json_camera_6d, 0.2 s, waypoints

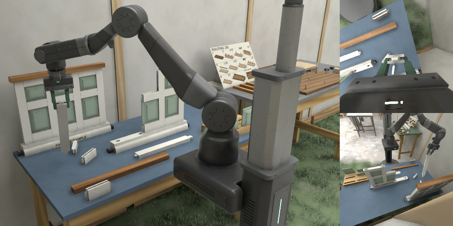R -446 -31 1379, 1 94 35, -92 14 -35, 40. Base. Camera 821, 0 -93 -37
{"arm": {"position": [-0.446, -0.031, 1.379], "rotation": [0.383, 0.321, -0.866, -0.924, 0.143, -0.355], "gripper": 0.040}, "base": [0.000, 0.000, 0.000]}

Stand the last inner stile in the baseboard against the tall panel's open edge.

{"arm": {"position": [-0.416, -0.077, 1.393], "rotation": [0.138, 0.305, -0.942, -0.990, 0.058, -0.127], "gripper": 0.030}, "base": [0.000, 0.000, 0.000]}
